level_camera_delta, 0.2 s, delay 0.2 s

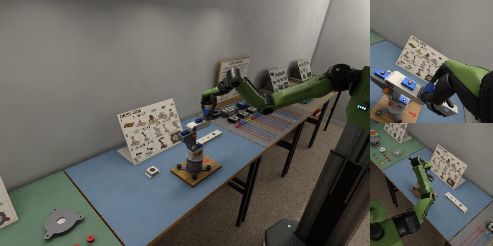R 142 464 1038, -6 100 -4, -71 -1 70, 14, tips 16 27 124, 16 66 125, 6 45 63, -10 43 56. Base. Camera 826, 3 46 89, 100 -6 0

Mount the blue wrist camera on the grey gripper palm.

R500504500500500500487t502515496i502486496m500500500r500500500 B500500500
